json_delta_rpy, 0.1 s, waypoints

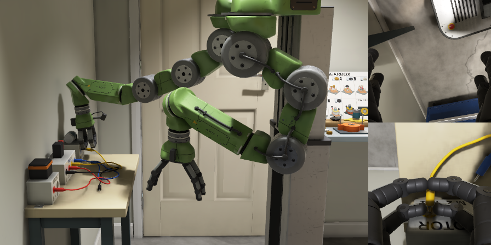R 592 -441 37, -14 1 -99, -2 100 1, 0, tips 18 -8 130, 18 5 130, -18 11 130, -18 -12 130. L 255 113 77, 4 -9 -100, -93 35 -7, 126, tips 18 74 147, 18 -74 147, -18 -74 147, -18 74 147. Base. Camera 280 1348 550, -4 -97 -22, -100 4 1

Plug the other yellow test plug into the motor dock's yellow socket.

{"right": {"position": {"x": 9.9, "y": -0.5, "z": 2.8}, "rotation": {"roll": -0.3, "pitch": 0.0, "yaw": -0.6}, "thumb": {"thumb_x": 0.0, "thumb_y": 1.7, "thumb_z": -0.7}, "index": {"index_x": 0.0, "index_y": -3.0, "index_z": -1.4}, "middle": {"middle_x": 0.0, "middle_y": -2.9, "middle_z": -1.9}, "ring": {"ring_x": 0.0, "ring_y": 1.8, "ring_z": -2.0}}, "left": {"position": {"x": -1.4, "y": 0.1, "z": 0.2}, "rotation": {"roll": 0.0, "pitch": 0.1, "yaw": 0.0}}, "base": {"forward": -0.3, "left": 0.0, "turn_left": -0.1}}
